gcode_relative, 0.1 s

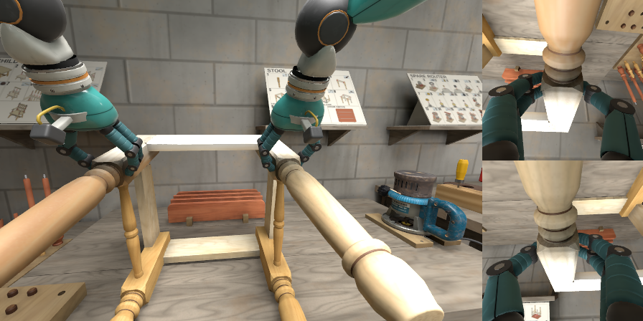R 568 -130 1016, 53 2 -85, -4 100 0, 45, tips 0 -37 145, 12 26 146, -12 26 147. L 554 208 1016, 52 2 -85, -3 100 0, 46, tips 0 31 145, 12 -32 146, -12 -32 146. Base. Head -5 10. Camera 201 -8 1085, 98 -9 -17, -9 -100 0

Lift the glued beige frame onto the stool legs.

T1 G91 G1 X0.4 Y0.0 Z0.2 A-0.1 B0.4 C0.1 S30.5
T2 G91 G1 X0.3 Y0.4 Z-1.0 A-0.3 B0.3 C0.0 S30.6
